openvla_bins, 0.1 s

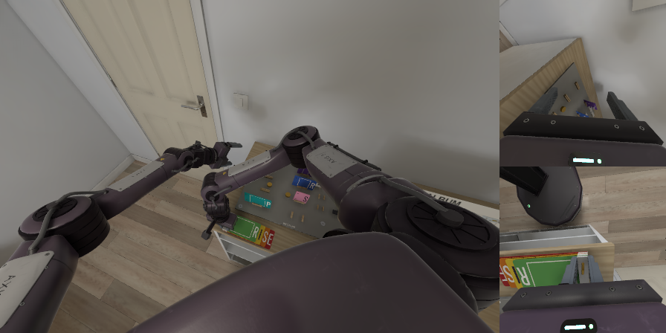R -105 258 714, 1 63 78, -93 -27 23, 19. L -72 -54 768, 62 -10 78, 48 -74 -47, 96. Base. Head -26 52. Camera 754, 0 -62 -79

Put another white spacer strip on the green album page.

128 128 128 128 128 128 74 128 128 128 128 128 128 222 128 128 128 128 128
